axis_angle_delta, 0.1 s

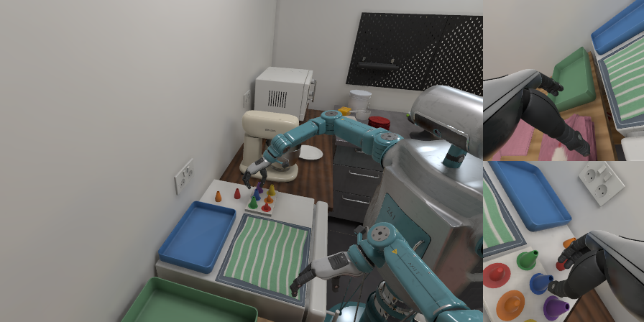R 509 -412 90, 0 0 -100, 100 0 0, 38, tips 15 20 124, 21 74 126, 3 73 125. L 446 130 151, 17 0 -99, -99 0 -17, 96, tips 15 12 123, 21 -106 124, 4 -106 125. Base. Camera 700 506 776, -12 -85 -51, -99 12 2

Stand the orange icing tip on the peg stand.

right position: 4.7 -0.6 1.5; rotation: 0.12 0.85 0.52 0.1; gripper: 4.4; thumb: 0.0 -0.4 0.0; index: 0.0 0.2 0.0; middle: 0.0 0.3 0.0
left position: 0.0 0.0 0.0
base: 0.0 0.0 0.0
